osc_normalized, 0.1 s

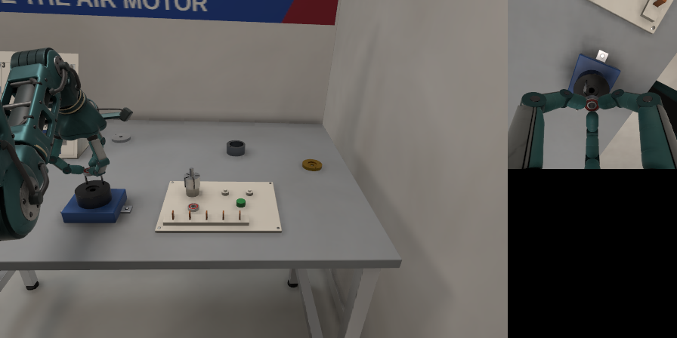R 334 196 102, 0 -1 -100, -91 -42 1, 20, tips 0 -19 136, 15 9 136, -15 9 136. Base. Camera -51 -414 485, 76 42 -49, 50 -86 4

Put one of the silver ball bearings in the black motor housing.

[-0.001, 0.000, -0.056, 0.000, 0.000, 0.000, 0.93, 0.000, 0.000, 0.000, 0.000, 0.000, 0.000, 0.000, 0.000, 0.000, 0.000, 0.000, 0.000]
